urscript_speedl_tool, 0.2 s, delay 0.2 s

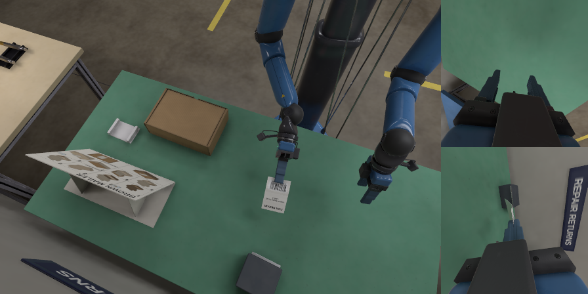R 149 876 289, -23 34 -91, -8 -94 -33, 0. L 423 889 248, -7 94 -33, 19 34 92, 61. Base. Camera 1850, -5 90 43, 100 5 0

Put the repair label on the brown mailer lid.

speedl(in_tool([-0.003, -0.018, -0.038, 0.01, 0.03, 0.00]), a=5) # right
rq_move(254) # right
speedl(in_tool([0.000, 0.000, 0.000, 0.00, 0.00, 0.00]), a=5) # left
rq_move(91) # left
set_base([0.000, 0.000, 0.00])
